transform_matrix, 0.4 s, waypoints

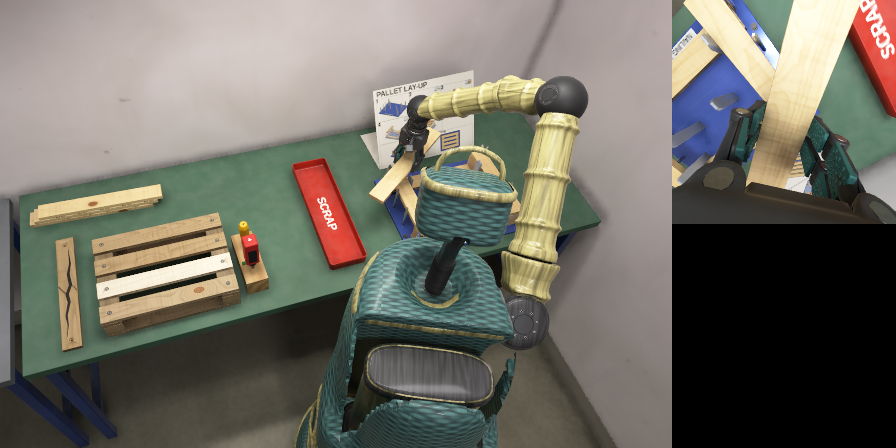R 738 9 202, -1 0 -100, 49 87 0, 54. Base. Camera -556 226 1568, 59 0 -81, 10 -99 7
matrix: -0.873 0.488 -0.011 0.738 0.488 0.873 0.000 0.009 0.009 -0.005 -1.000 0.202; gripper: 0.054
base: 0.000 0.000 0.000

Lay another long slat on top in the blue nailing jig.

matrix: -0.586 0.810 -0.003 0.801 0.810 0.586 -0.005 -0.074 -0.002 -0.006 -1.000 0.200; gripper: 0.042
